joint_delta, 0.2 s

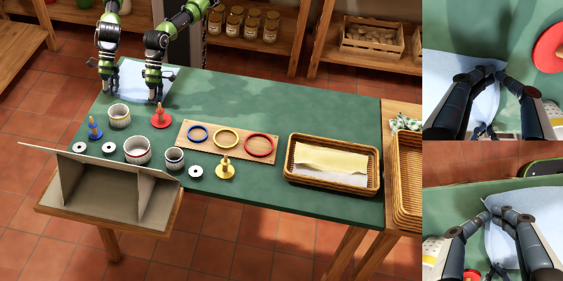R joints -19 1 91 -15 -54 -157, 521 -91 17, 0 0 -100, -100 -1 0, 1, tips 0 -13 145, 12 5 146, -12 6 147. L joints -19 2 90 -16 -55 -155, 523 92 18, 0 0 -100, 100 1 0, 0, tips 0 13 145, 12 -3 147, -12 -2 147. Torso joints 748. Base. Camera 1644 569 1187, -63 -14 -76, -24 97 1

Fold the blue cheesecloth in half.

R501501495500501500499t500500500i500495500m500494500 L500501494501501500500t500470482i500523486m500524485 B500500500
